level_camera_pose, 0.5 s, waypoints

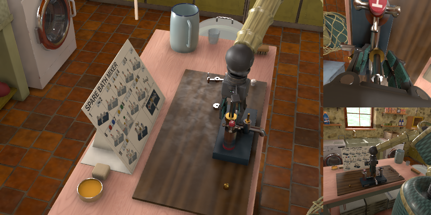R 239 951 1065, 0 100 0, -91 0 42, 46. Base. Camera 1925, 0 65 76, 100 0 0
R560738516500600500409500542046 B500500500

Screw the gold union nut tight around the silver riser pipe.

R560738516500600500419500441046
